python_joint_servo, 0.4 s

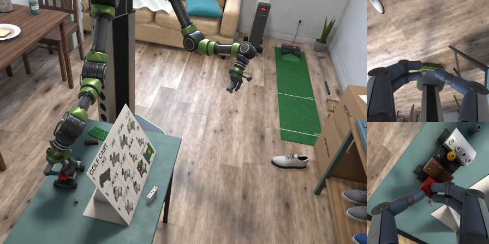R joints 54 38 55 -32 -66 -126, 421 -783 85, 0 -1 -100, 21 98 -1, 11, tips 0 -14 129, 12 14 130, -12 14 130. L joints 0 32 77 41 -103 105, 656 150 162, 0 0 -100, 5 -100 0, 20, tips 0 19 129, 12 -18 131, -12 -18 131. Torso joints 622. Base. Camera 1263 -1220 1142, -42 64 -64, 78 62 10
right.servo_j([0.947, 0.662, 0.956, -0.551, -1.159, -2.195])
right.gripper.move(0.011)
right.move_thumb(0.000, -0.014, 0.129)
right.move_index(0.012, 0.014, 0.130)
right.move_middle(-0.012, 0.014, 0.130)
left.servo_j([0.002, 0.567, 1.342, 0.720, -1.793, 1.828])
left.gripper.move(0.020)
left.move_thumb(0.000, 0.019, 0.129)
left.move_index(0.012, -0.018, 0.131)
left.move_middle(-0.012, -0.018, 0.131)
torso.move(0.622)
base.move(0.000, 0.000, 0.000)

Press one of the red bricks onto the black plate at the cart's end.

right.servo_j([0.944, 0.653, 0.958, -0.569, -1.136, -2.176])
right.gripper.move(0.000)
right.move_thumb(0.000, -0.009, 0.126)
right.move_index(0.012, 0.010, 0.128)
right.move_middle(-0.012, 0.010, 0.128)
left.gripper.move(0.021)
